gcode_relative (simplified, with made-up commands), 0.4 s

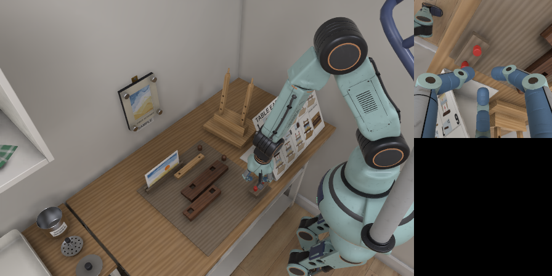R 327 78 898, 12 -16 -98, 97 -20 15, 27, tips 0 -21 146, 18 11 146, -19 11 146. Base. Camera 185 776 1862, 30 -61 -73, -91 -42 -2

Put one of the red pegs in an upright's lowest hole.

G91 G1 X-8.0 Y3.9 Z-4.0 A-4.2 B1.7 C7.2 S27.3
